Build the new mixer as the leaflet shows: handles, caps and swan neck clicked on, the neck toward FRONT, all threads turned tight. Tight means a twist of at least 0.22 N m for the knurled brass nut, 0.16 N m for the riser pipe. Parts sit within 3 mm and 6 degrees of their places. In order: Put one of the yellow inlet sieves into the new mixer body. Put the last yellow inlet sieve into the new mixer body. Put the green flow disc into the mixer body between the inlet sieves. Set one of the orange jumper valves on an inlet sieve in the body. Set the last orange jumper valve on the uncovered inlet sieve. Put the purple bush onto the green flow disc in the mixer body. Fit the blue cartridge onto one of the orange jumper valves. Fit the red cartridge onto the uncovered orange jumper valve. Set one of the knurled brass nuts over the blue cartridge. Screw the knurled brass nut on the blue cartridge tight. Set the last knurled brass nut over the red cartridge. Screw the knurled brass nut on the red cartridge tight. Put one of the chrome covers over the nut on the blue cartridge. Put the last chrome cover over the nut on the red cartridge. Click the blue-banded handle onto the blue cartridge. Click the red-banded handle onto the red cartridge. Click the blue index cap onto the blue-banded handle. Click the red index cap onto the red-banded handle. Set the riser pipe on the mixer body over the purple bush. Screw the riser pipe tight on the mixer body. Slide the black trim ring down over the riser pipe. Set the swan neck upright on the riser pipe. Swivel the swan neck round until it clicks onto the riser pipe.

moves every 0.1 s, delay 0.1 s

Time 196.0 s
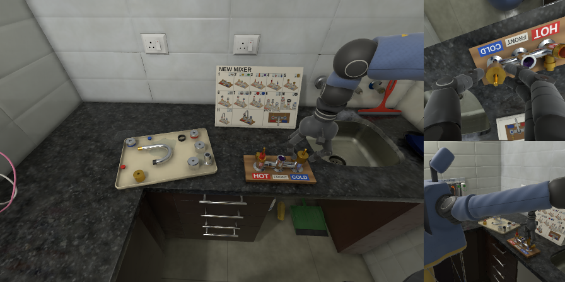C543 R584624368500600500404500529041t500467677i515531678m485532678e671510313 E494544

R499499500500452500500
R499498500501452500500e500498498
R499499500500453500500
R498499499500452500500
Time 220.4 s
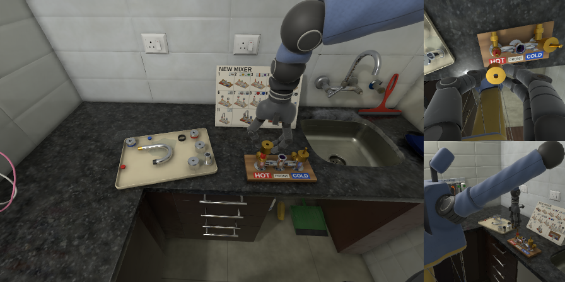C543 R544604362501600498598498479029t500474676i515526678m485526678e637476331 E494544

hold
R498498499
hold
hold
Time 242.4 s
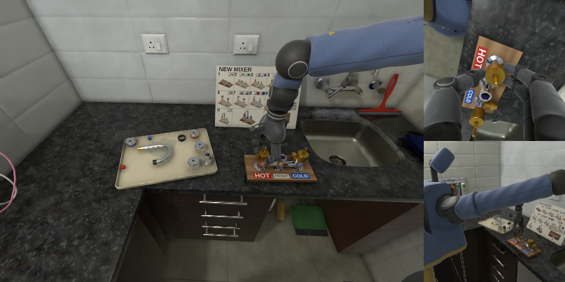C543 R547624369500600500460500592037t500469676i515528678m485529678e646506341 E494544

R500498499500455500500i500503500m500502500e501498498
R499498500500452500500t500499500
R499498500501452500500
R500499499501452500500e501498497
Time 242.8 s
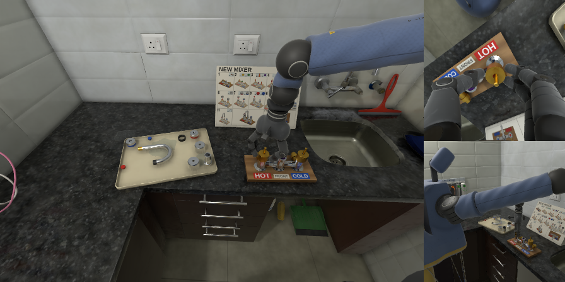C543 R548624369500600500415500552041t500468676i515531678m485531678e646505341 E494544

R500499499500451499500
R499498500500451499500
R499499501500452500500e501500499
R499499500500452500500
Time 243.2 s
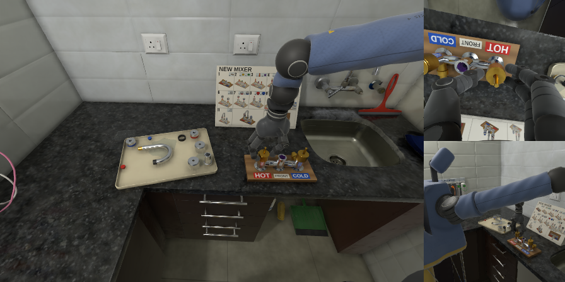C543 R548624370500600500404500473041t500467676i515531678m485531678e645503341 E494544

R498498499501452500500e501498498
R498498499501452500500
R498498500500452500500e500498499
R498499500500452500500
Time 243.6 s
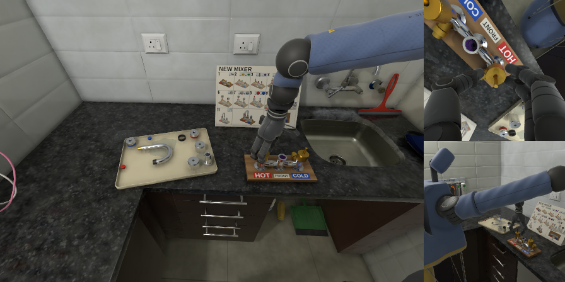C543 R547624370500600500445500416041t500467676i515531678m485531678e644501341 E494544

R498499500501452500500e500497499
R499499499501452500500
R498498498500451500500
R498499498500452500500e499498499
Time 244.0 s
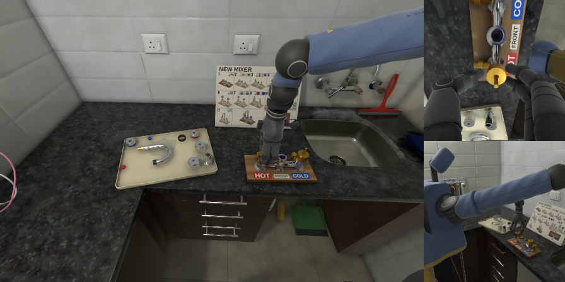C543 R547624370500600500515500401041t500467676i515531678m485531678e644501341 E494544

R498499499501452500500
R498498499501452500500
R499498498500452500500e499497499
R499499498500452500500
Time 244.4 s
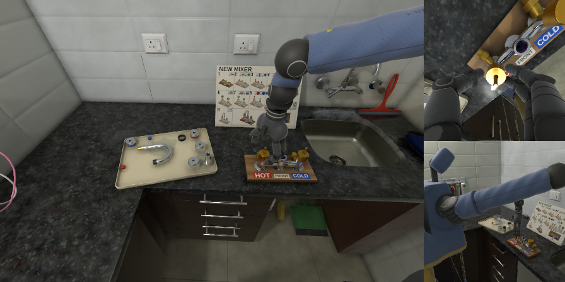C543 R547624370500600500577500436041t500467676i515531678m485531678e642498341 E494544

R498498498501452500500
R499499498501452500500e500498498
R499499498500452500500
R499498498500452500500
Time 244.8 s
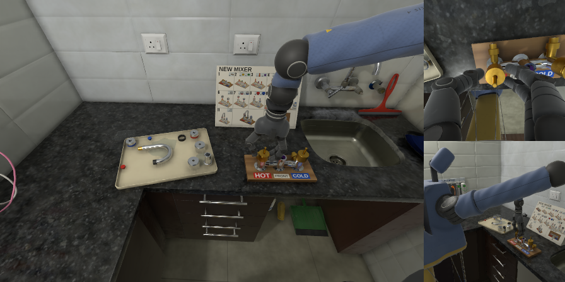C543 R547624370500600500600500503041t500467676i515531678m485531678e642496341 E494544

R499498498500451500500e501498498
R500499498501452500500
R500498498501452500500e500497498
R500498498500454500500t500504500i500495500m500494500
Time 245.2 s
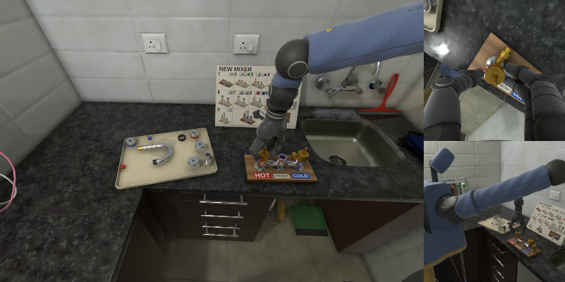C543 R547624369500600500573500569041t500467676i515531678m485531678e641495340 E494544

R499499499500460500500
R499500499500470500500t500504500m500494500
R499499499500483500500t500504500i500495500m500494500e500499499
R499498499500500500500t500499500i500495500m500499499
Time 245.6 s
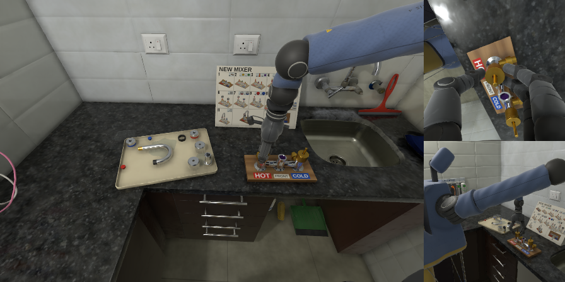C543 R547624369500600500535501594032t500471677i515526678m485526679e641494340 E494544

R499498499500519499500i500495500
R499499499500534500500t500504499i500498499m500496498
R498499499500543500500t500512497i500494498m500489498e503506500
R499499499500547500500t500519494i500489496m500484496
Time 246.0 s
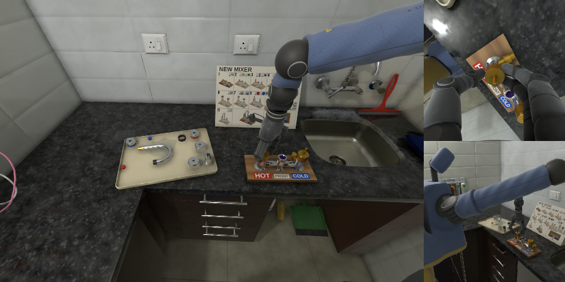C543 R547624369500600500572500570031t500471676i515524678m485525678e641495340 E494544

R498499499500548500500t500520493i500487496m500483495e502504500
R498499499500548500500t500520493m500483495
R499499500500548500500i500487495m500482494
R499499500500548500500e504506500
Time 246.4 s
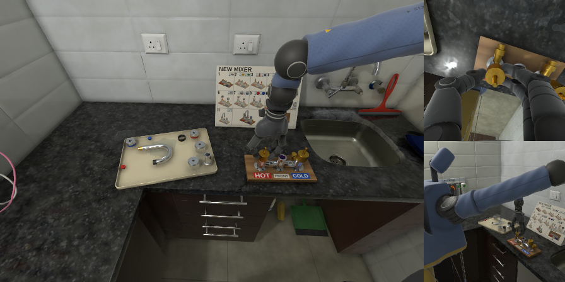C543 R547624370500600500600500506029t500473676i515524678m485525678e642497341 E494544

R499499500500548500500
R499499500500548500500e504505499
R499499500500548500500
R499499500500549500500
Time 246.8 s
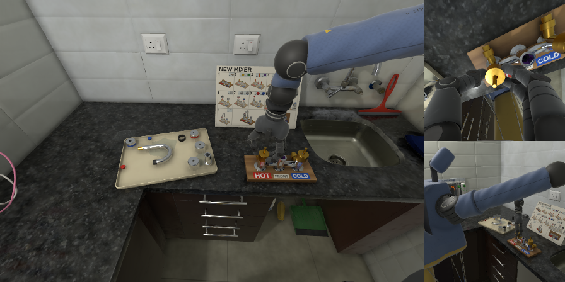C543 R547624370500600500579500438029t500473676i515524677m485525678e642498341 E494544

R499499500500549500500e505507499
R500499500500548500500
R500499500500548500500e503506499
R500499500500548500500
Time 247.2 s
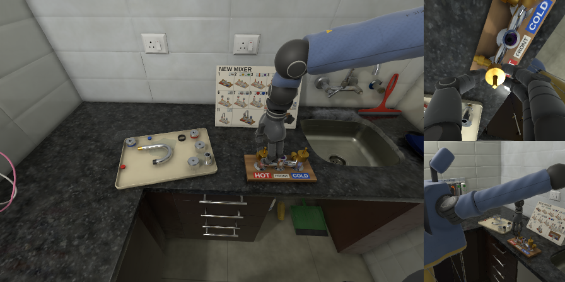C543 R547624370500600499517499402029t500473676i515524677m485525678e643500341 E494544

R500499500500548500500e503506499
R500499500500548500500
R500500500500548499500e503505500
R500500500500548499500
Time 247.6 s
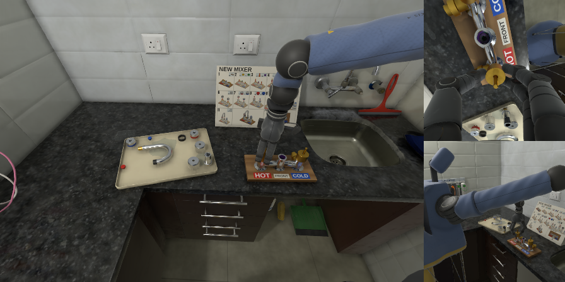C543 R548625370499600499456499410029t500474676i515524678m485525678e644502341 E494544

R500500500500549500500e503505499
R500500500500548500500
R500500499500548500500
R500500499500549499500e503507500
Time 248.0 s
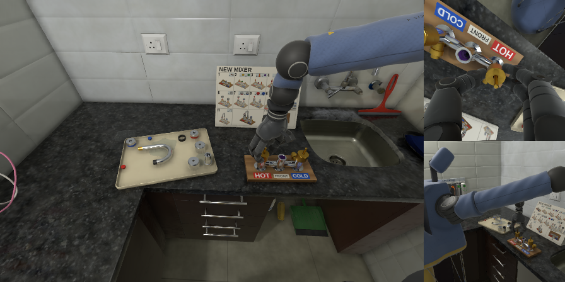C543 R548625370499600500405499470029t500474676i515524678m485525678e645504341 E494544

R500500499500549499500
R499500499500549500500e502504499
R500500499500548500500
R500500500500549500500e503505499
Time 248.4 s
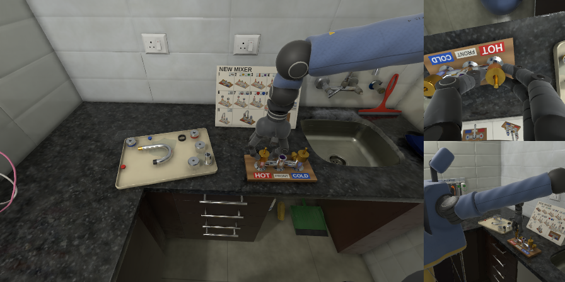C543 R548625369500600500408500540029t500474676i515524677m485526678e646505342 E494544

R499500500500549500500
R500500500500546500500
R501500499500540500500i500492497m500478493e503504499
R502500499499526500500
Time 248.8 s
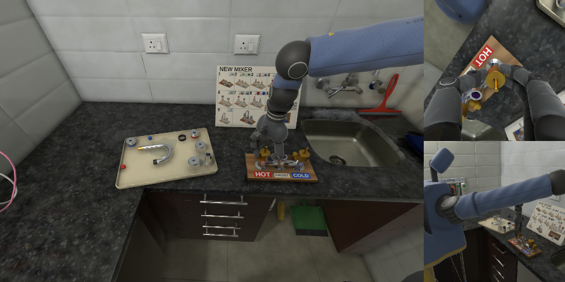C543 R547625369499600501452499588025t500476676i515517676m485529679e646506342 E494544

R502499499499511499500t500515494i500496499m500475492
hold
hold
R503499498500510500500t500519492i500495498m500471490
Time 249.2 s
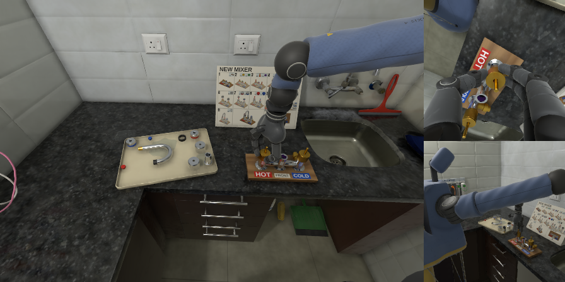C543 R547625369500600500459500591025t500476676i515517676m485529679e646506342 E494544

R503499498500518500500t500525489i500490496m500466487
R503499498500521499500t500526488i500490496m500465486
R502499498499520499500i500492497m500464486
R501499498499513500500t500524489i500496499m500463485
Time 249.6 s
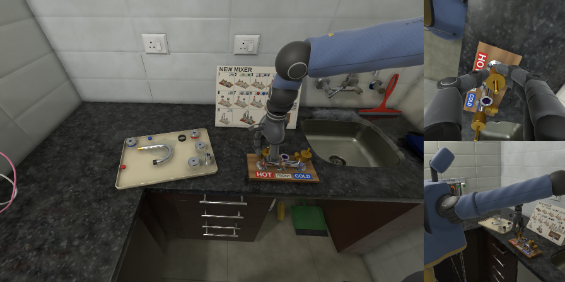C543 R547625369500600501481499598019t500478675i515511673m485530679e646507342 E494544

Ri500500501m500462485e502499497
Ri500502501
hold
Rt500517493m500470490
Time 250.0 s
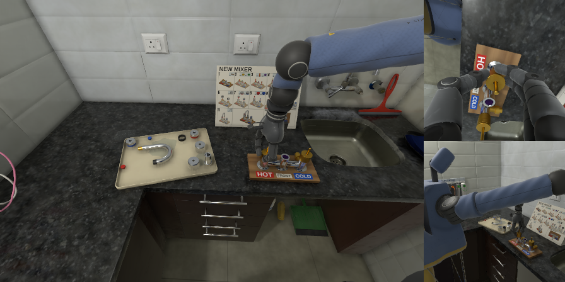C543 R547625369499600501487499599018t500479674i515510674m485530679e646506342 E494544

Rt500506498i500499500m500489498
Rt500499500i500499500m500501500
Rt500498500i500501500m500502500
Rt500497500i500503500m500502500
